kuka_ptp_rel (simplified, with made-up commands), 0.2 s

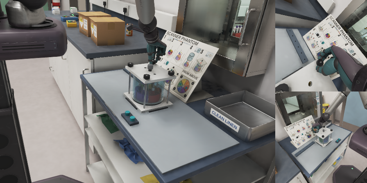R joints 25 62 37 102 20 -8 -70, 576 123 958, 4 4 -100, 80 59 6, 24, tips 15 27 125, 24 66 126, 6 67 126, -10 40 66, -21 39 60. Torso joints 853. Base. Camera 48 -814 1317, 39 81 -44, 91 -41 6

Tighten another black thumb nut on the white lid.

GRIP(7.0)
SET_thumb({thumb_x 0.0, thumb_y 3.0, thumb_z -0.8})
SET_index({index_x -0.3, index_y 0.1, index_z -0.2})
SET_middle({middle_x 0.0, middle_y 0.3, middle_z -0.2})
